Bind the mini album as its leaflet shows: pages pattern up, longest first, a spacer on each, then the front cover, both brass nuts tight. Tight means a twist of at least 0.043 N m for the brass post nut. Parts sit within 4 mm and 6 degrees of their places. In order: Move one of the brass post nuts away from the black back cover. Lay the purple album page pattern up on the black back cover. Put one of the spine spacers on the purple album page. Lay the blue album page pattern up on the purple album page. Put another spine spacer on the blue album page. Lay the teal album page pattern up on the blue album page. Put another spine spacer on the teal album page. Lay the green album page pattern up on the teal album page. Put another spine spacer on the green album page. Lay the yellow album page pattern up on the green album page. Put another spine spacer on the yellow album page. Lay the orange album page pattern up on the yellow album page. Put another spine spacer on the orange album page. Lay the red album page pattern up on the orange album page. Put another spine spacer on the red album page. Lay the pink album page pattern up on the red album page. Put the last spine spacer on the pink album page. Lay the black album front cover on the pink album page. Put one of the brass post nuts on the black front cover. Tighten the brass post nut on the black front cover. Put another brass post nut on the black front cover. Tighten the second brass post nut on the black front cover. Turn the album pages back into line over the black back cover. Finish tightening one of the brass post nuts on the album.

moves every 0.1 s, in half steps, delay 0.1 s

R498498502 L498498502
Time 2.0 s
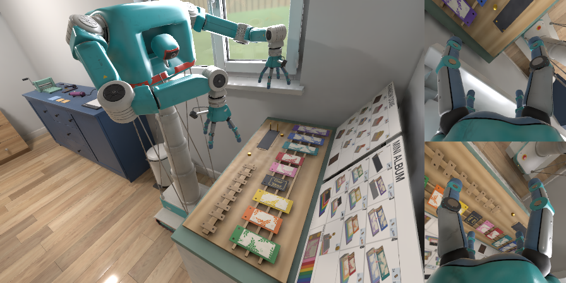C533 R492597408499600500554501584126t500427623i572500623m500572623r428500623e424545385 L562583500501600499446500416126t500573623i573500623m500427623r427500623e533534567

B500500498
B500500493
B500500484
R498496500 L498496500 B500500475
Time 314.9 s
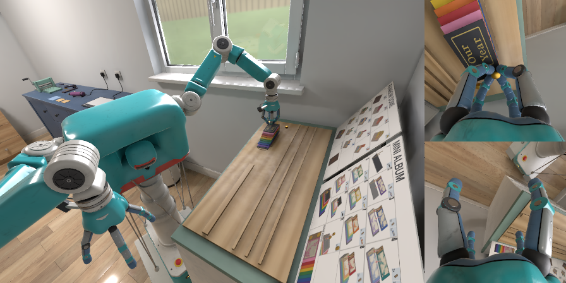C533 R432597314499600500580501560126t500427623i572500623m500572623r428500623e369575300 L556633486499600500403499523010t500512623i511500623m500489622r488500623e501541512

L500498502500616500500
L498496502500616502500
L500496502500616502500
L500498502500616500500
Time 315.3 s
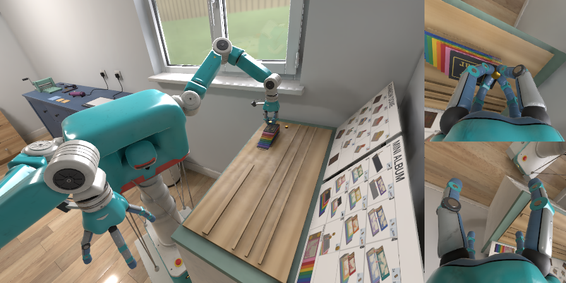C533 R432597314499600500580501560126t500427623i572500623m500572623r428500623e369575300 L556633486499600501453499588010t500512623i511500622m500489622r488500622e501543514

L500498502500616500500
L498498502500616500500
L498498502500616502500
L498496502500616502500i488501494r512501494
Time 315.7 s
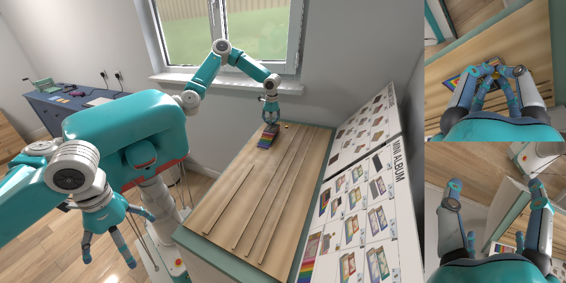C533 R432597314499600500580501560126t500427623i572500623m500572623r428500623e369575300 L556633486500600501537499593010t500512623i511500622m500489622r488500622e500545516

L500498502500616502500
L500498502498616500500
L498498502498616500500
L498498502500616500500i488501494r512501494
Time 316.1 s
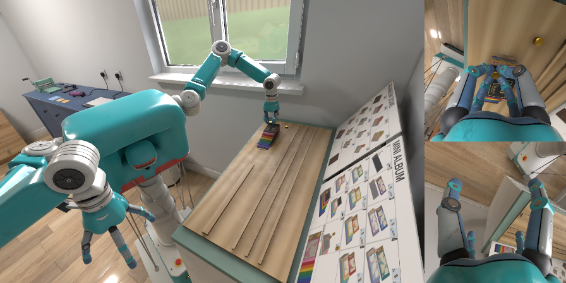C533 R432597314499600500580501560126t500427623i572500623m500572623r428500623e369575300 L556633486501600500594499533010t500512623i511500623m500489622r488500622e500546517

L498498502500600502500i488501494r512501494
L498498500500556502500i488501494r512501494
Li488501493r512501493
Li488501493r512501493
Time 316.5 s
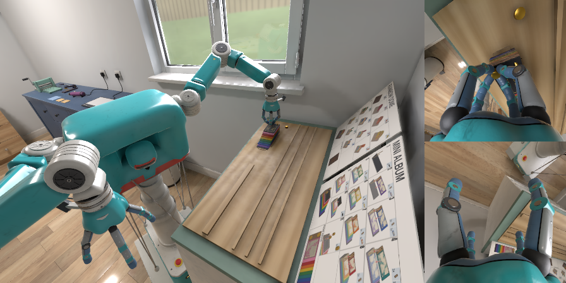C533 R432597314499600500580501560126t500427623i572500623m500572623r428500623e369575300 L556633486500600500597500477010t500512623i511500623m500489622r488500622e499548518

Li488501493r512501493
Lt500495498i492501497m500507497r507501497
Lt500499500i499500500m500501500r501500500
Lt500501500i501500500m500499500r499500500
L498498502t500502500i502500500m500498500r498500500
Lt500503499i503500499m500496499r497500499
Lr497500500
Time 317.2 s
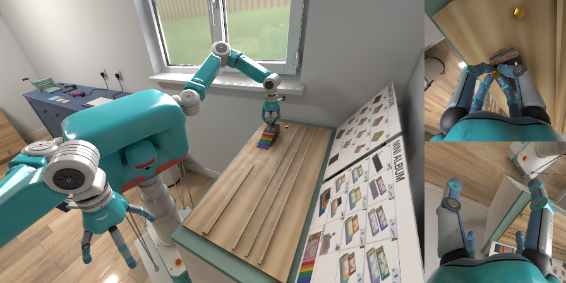C533 R432597314499600500580501560126t500427623i572500623m500572623r428500623e369575300 L556633486500600500597500477014t500514623i513500623m500487623r486500623e499548518

Lt500503500i503500500m500497500r498500500
Li502500500
Lt500501500
hold
L500496500
L500494500i501500500
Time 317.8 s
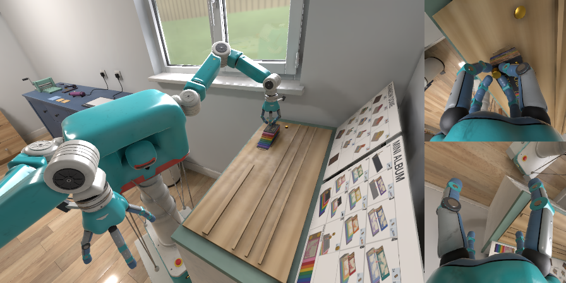C533 R432597314499600500580501560126t500427623i572500623m500572623r428500623e369575300 L556633486500600500597500477020t500518623i516500623m500484622r484500622e499548518

L500494500500482498500r499500500
L500494502500438498500m500498500e498500502
L500494502500400500500i501500501m500498501r499500501
L500492500500384500500r499500501
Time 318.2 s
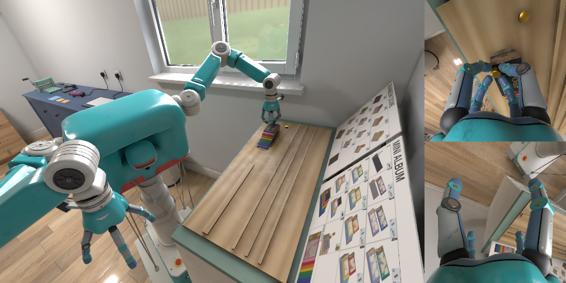C533 R432597314499600500580501560126t500427623i572500623m500572623r428500623e369575300 L556633486501600500600499497021t500518623i517500623m500484622r483500622e499547518

L498494500500382500500
L498496502500382498500
L500496502500382498500
L500498500500384500500
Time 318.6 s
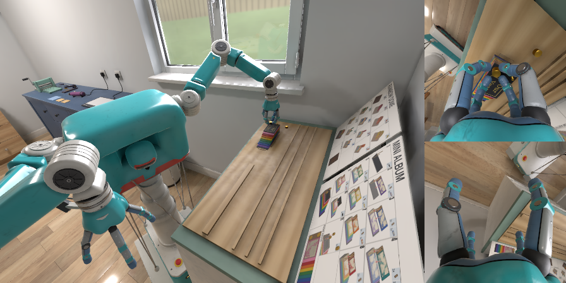C533 R432597314499600500580501560126t500427623i572500623m500572623r428500623e369575300 L556632486501600500567499574022t500518623i518500623m500482623r482500623e499545517

L500498500500382500500
L500498500500382500500
L500496502500382498500
L500496502500382498500e503496496
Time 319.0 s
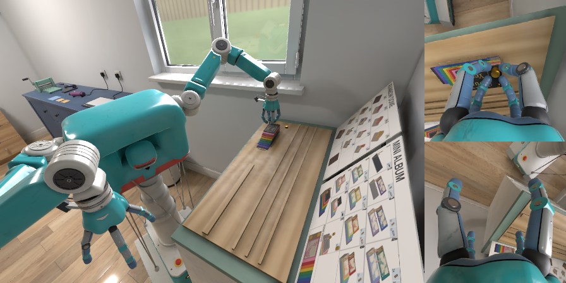C533 R432597314499600500580501560126t500427623i572500623m500572623r428500623e369575300 L556632486500600500487499599022t500518623i518500623m500482623r482500623e500543515

L500498500500382500500
L500498500500382500500
L498498500500382500500
L498498502500382498500
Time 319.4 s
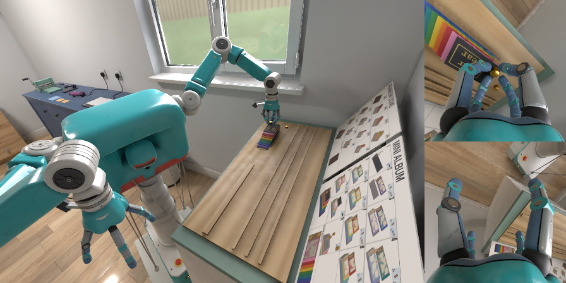C533 R432597314499600500580501560126t500427623i572500623m500572623r428500623e369574300 L556632486499600500416499554022t500518623i518500623m500482623r482500623e501542513

L500498502500382498500
L500498502500382500500
L500498502500384500500
L500500500500384498500
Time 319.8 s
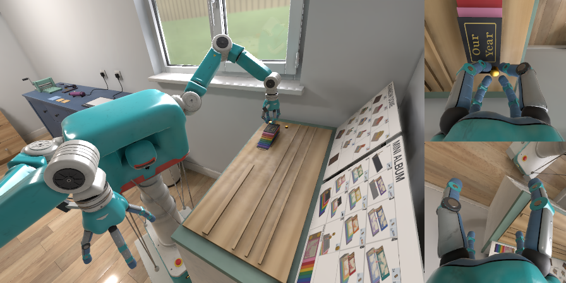C533 R432597314499600500580501560126t500427623i572500623m500572623r428500623e369574300 L556632486499600500405499469022t500518623i518500623m500482623r482500623e501539511

L498500500500382498500
L498502500500382498500
L500502502500402500500
L500500502500446500500
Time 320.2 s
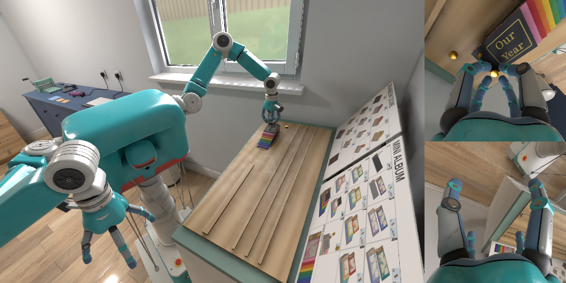C533 R432597314499600500580501560126t500427623i572500623m500572623r428500623e369574300 L556633486500600500462500407022t500518623i518500623m500482623r482500623e502536507

hold
hold
Lt500498500i497500500m500502500r503500500
Lt500496500i494500500m500505500r506500500
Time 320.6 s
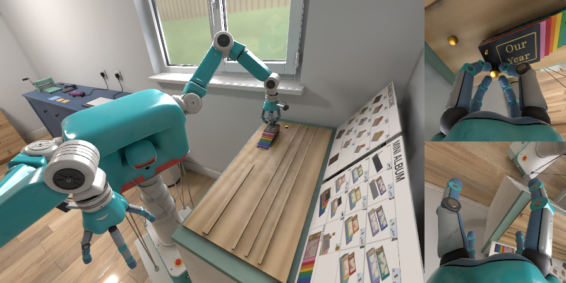C533 R432597314499600500580501560126t500427623i572500623m500572623r428500623e369574300 L556633486500600500485500401022t500518623i518500623m500482623r482500623e502536506

hold
Lt500496501i494500500m500505500r506500500
Li499500499m500505500r506500499
Lt500501500i499500499m500505500r501500499
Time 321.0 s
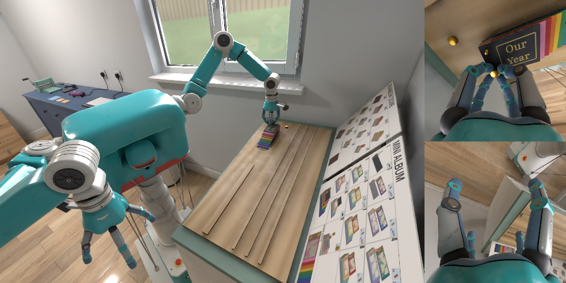C533 R432597314499600500580501560126t500427623i572500623m500572623r428500623e369574300 L556633486500600500485500401014t500514624i514500624m500487623r487500624e502536506

Lt500497498i494500497m500503498r505500497
Lt500493496i488500495m500507495r509500495
Lt500489495i484500492m500512493r514500493
Li484500492m500513493r515500492
hold
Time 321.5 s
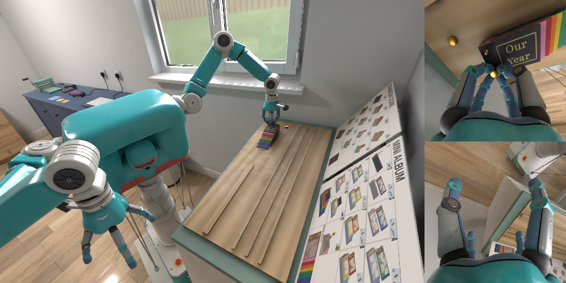C533 R432597314499600500580501560126t500427623i572500623m500572623r428500623e369574300 L556633486500600500485500401011t500513623i513500624m500488623r489500623e502536506

hold
L500498500500502500500
L500498500500538500500
L498498500500584500500
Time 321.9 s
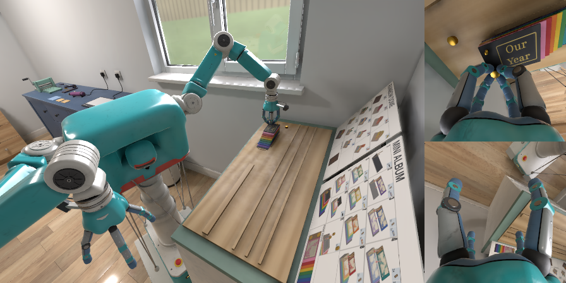C533 R432597314499600500580501560126t500427623i572500623m500572623r428500623e369574300 L556633486500600500485500401010t500512623i513500623m500489623r489500623e502536506

L498498500498612502500
L498498500500618502500
L498498500500618500500
L498498500500618502500
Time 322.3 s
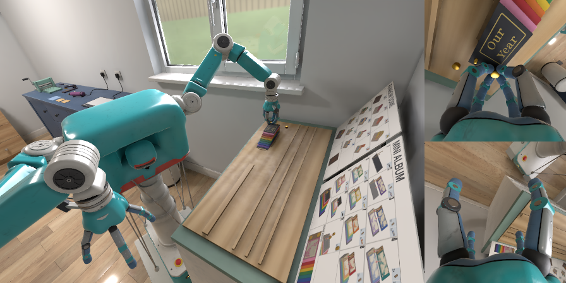C533 R432597314499600500580501560126t500427623i572500623m500572623r428500623e369574300 L556633486500600500423499437010t500512623i512500623m500489623r489500623e502538509

L498498502500618502500
L498498502500618502500
L498498502500616500500
L498498500500618502500
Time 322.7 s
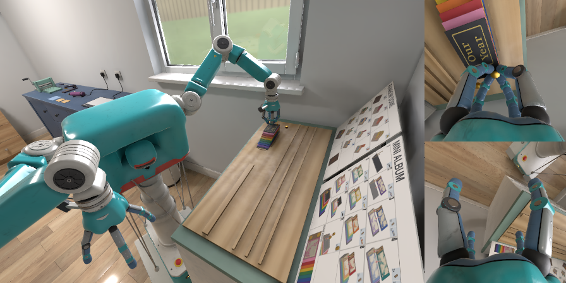C533 R432597314499600500580501560126t500427623i572500623m500572623r428500623e369574300 L556633486499600500402499518010t500512623i512500623m500489623r489500623e501541512

L498498502500618502500
L498498502500618500500
L498498502500618500500
L498498502500616502500
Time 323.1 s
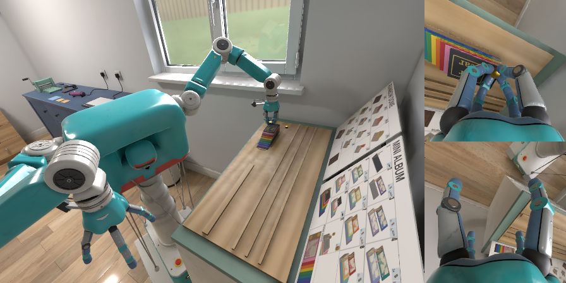C533 R432597314499600500580501560126t500427623i572500623m500572623r428500623e369574300 L556633486500600500451500587010t500512623i512500623m500489623r489500623e501543514

L500498502500618502500
L500500502500618500500
L498500502500618500500
L498498502500618500500
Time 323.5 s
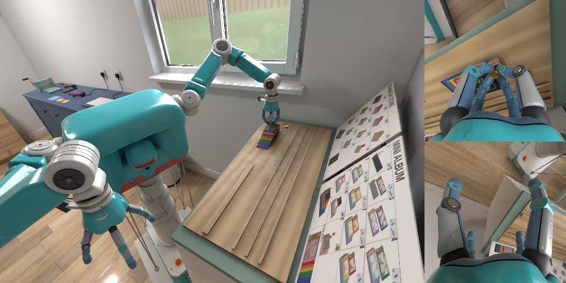C533 R432597314499600500580501560126t500427623i572500623m500572623r428500623e369574300 L556633486500600501535499594010t500512623i513500624m500488623r489500623e500545516

L500500502500620502500t500491495r511500494
L500500502500620502500
L500500502500620500500e496514512
L498500500498616500500m501515492r514500493
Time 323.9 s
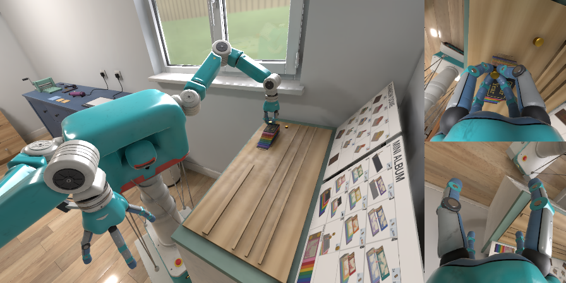C533 R432597314499600500580501560126t500427623i572500623m500572623r428500623e369574300 L556633486500600501594500534013t500513623i513500624m500487623r488500623e500546517

L498500502500580500500m501516491
L498498502500534500500m501514492
Lm501514492
hold
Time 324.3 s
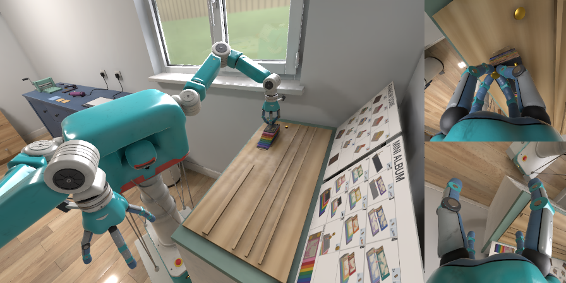C533 R432597314499600500580501560126t500427623i572500623m500572623r428500623e369575300 L556633486501600500597499477010t500512623i511500623m500488623r488500623e499548519

Lt500493496i488500494m501512494r512500495
Lt500497499i495500498m500505498r505500498
Lt500501500i501500500m500499500r499500500
Lt500502500i502500500m500498500r498500500
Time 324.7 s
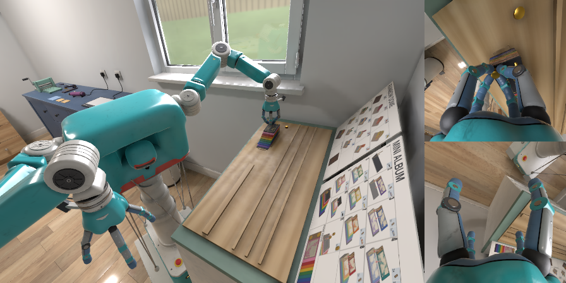C533 R432597314499600500580501560126t500427623i572500623m500572623r428500623e369574300 L556633486501600500597499477011t500513623i512500624m500488623r488500623e499548519

Lt500503500i503500500m500497500r497500500
Lt500503500i504500500m500496500r496500500
Lt500504500i506500500m500495500r495500500
Lt500505500i504500500r495500500
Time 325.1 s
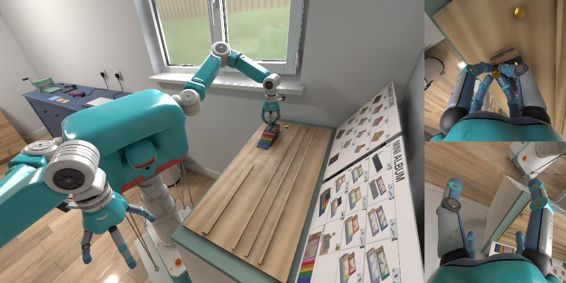C533 R432597314499600500580501560126t500427623i572500623m500572623r428500623e369574300 L556633486501600500597499477018t500516623i515500623m500485623r485500623e499548519

Lr495500500
Lr497500500
Lr499500500
Lr501500500
hold
L500496500
L500494500
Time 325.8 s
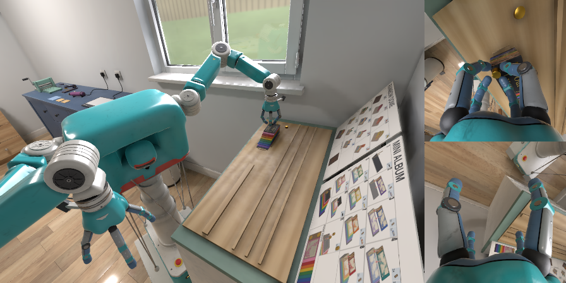C533 R432597314499600500580501560126t500427623i572500623m500572623r428500623e369574300 L556633486501600500597499477025t500520623i518500623m500482623r481500623e499548519

L500494500t500499500
hold
hold
L500486502t500502500i503500500m500497500r497500500
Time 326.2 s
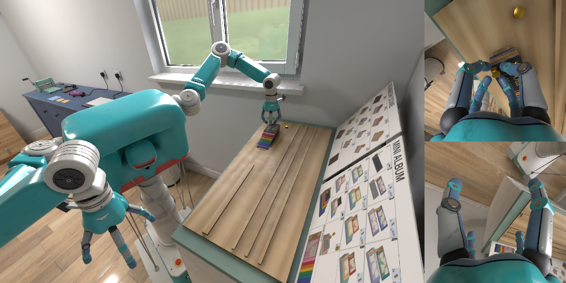C533 R432597314499600500580501560126t500427623i572500623m500572623r428500623e369574300 L556633486501600500597499477025t500520623i518500623m500482623r481500623e499548519

L502476502500498502500t500510500i511500500m500489500r489500500
L506474503500488502500t500510500
L510480502500472500500
L518486503500448500500
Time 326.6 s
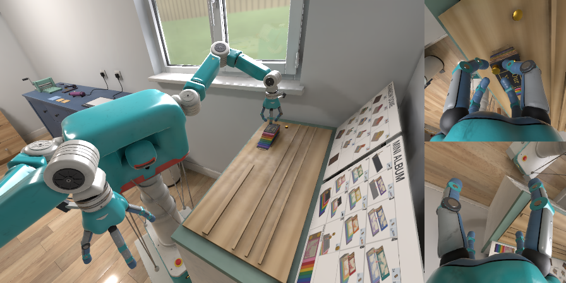C533 R432597314499600500580501560126t500427623i572500623m500572623r428500623e369574300 L557629486500600500598500481040t500527623i526500623m500474623r474500623e499548519

L523492506500426500500
L529496507500412500500
L532498505500404500500
L534498505500402500500
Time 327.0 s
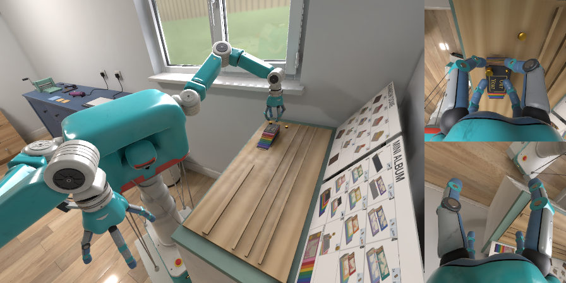C533 R432597314499600500580501560126t500427623i572500623m500572623r428500623e369574300 L562628487500600500595500530046t500530623i529500624m500471623r470500623e501547517

L533498507500402500500
L533500507502400498500
L530504505502402498500
L527506506500400498500
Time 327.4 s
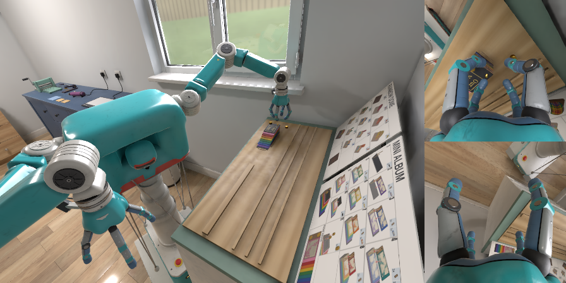C533 R432597314499600500580501560126t500427623i572500623m500572623r428500623e369575300 L569628488500600500550500586046t500530623i529500624m500471623r470500623e506549514

L525508506500402498500
L523512506500402500500
L522518503500400500500
L520520503500400498500
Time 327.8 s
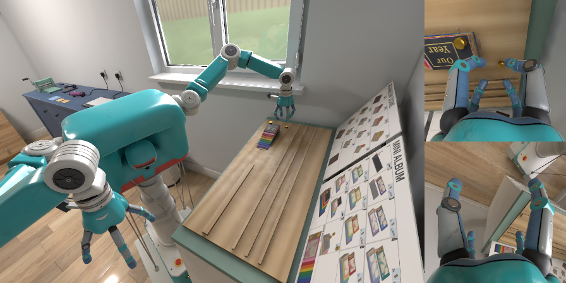C533 R432597314499600500580501560126t500427623i572500623m500572623r428500623e369575300 L575630489500600500479500598046t500530623i529500624m500471623r470500623e511551511

L516522504500402498500
L512522504500412500500
L510520503500426500500
L506514503500446498500
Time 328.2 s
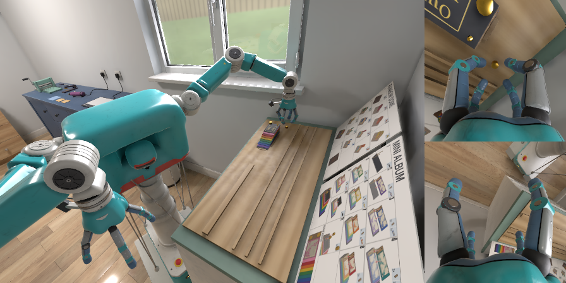C533 R432597314499600500580501560126t500427623i572500623m500572623r428500623e369575300 L579635489500600500421500561046t500530623i529500624m500471623r470500623e515554508

L504508503500466498500
L500502500500484500500
hold
hold
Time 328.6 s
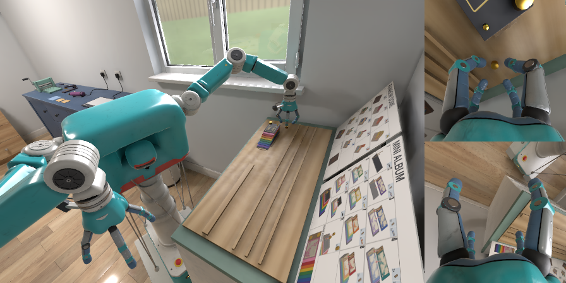C533 R432597314499600500580501560126t500427623i572500623m500572623r428500623e369574300 L580638490500600500407500536046t500530623i529500624m500471623r470500623e516555508

hold
L500498502
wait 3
L500504500t500495500i494500500m500505500r504500500
L500512500500502500500
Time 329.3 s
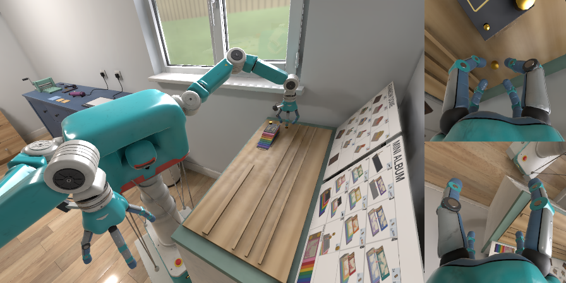C533 R432597314499600500580501560126t500427623i572500623m500572623r428500623e369574300 L580638490500600500407500536045t500530623i529500624m500471623r470500623e516555507

L498518500t500495500i494500500m500505500r504500500
L498520500t500496500i496500499m500505500r505500500
L500518500t500497500
L500514500t500497499i494500498m500505498r505500499
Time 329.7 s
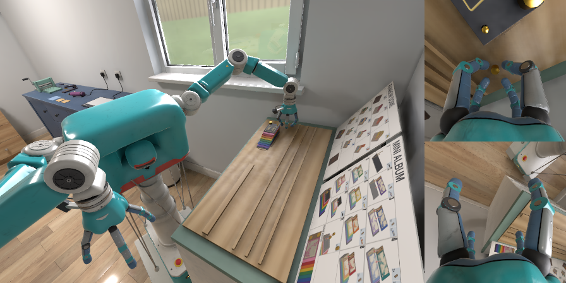C533 R432597314499600500580501560126t500427623i572500623m500572623r428500623e369575300 L580642489500600500407500537033t500523623i523500623m500477623r476500623e517556507

Lt500499500i499500500m500501500r502500500
L498500502
L500498502
hold
Lt500496500i497500500m500504500r504500500
